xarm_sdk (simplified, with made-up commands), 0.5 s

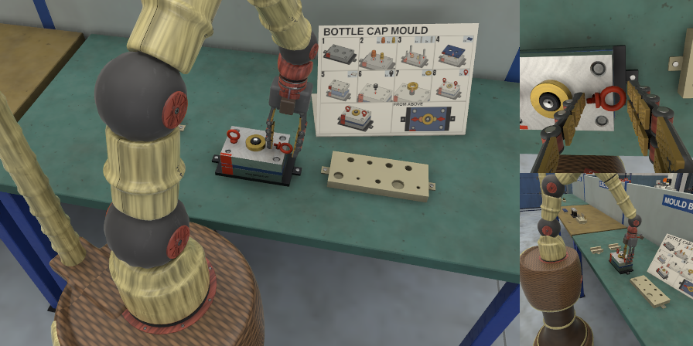R 513 67 961, -10 4 -99, 39 -92 -8, 55. Base. Camera -203 -402 1807, 53 40 -75, 59 -81 -2
arm.set_servo_cartesian([512.5, 67.4, 960.9, -175.6, 4.3, 23.3])
arm.set_gripper_position(354)
base.move(0.0, 0.0, 0.0)

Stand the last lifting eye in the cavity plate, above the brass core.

arm.set_servo_cartesian([513.4, 62.5, 976.4, -169.3, 0.9, 23.1])
arm.set_gripper_position(364)
base.move(-0.2, 0.0, 0.0)
